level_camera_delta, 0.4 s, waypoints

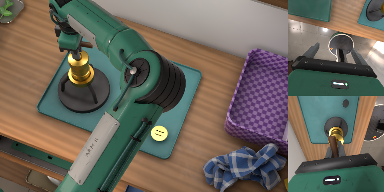R -164 1112 746, 0 100 0, -20 0 -98, 14. L -501 995 637, 1 100 -1, 95 -1 -32, 110. Camera 2095, 2 88 48, 100 -2 0

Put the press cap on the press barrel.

R498502499500499499551 L499500500500500500500
